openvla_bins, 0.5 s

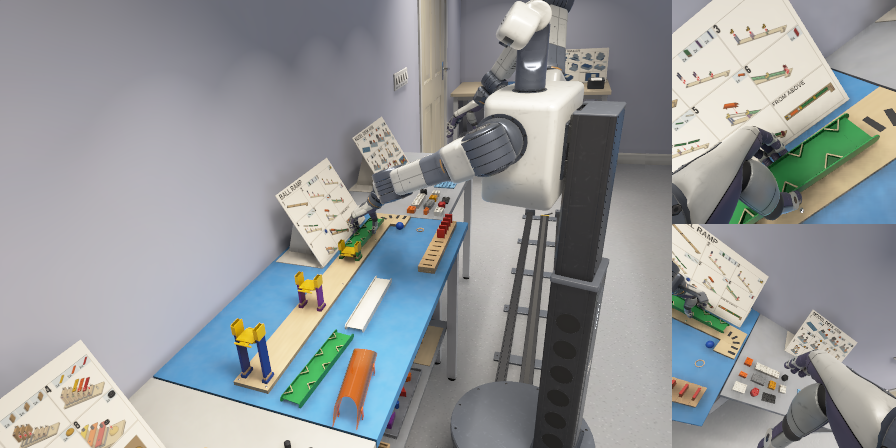R 486 -337 1839, 9 90 42, -81 -18 56, 96, tips 15 -12 123, 21 106 124, 4 106 125, -13 107 122, -28 104 102. L 113 21 1835, 13 86 49, 88 12 -45, 48, tips 15 -14 124, 21 -78 125, 4 -77 125, -12 -77 121, -28 -74 109. Base. Camera 842, -9 -90 -42

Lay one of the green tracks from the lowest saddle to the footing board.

128 128 128 128 128 128 255 128 128 128 128 128 128 128 128 128 128 128 128 128 128 128 129 134 131 124 127 131 88 127 128 128 128 128 128 128 128 128 128 128 128 129 129 128 128 128 128
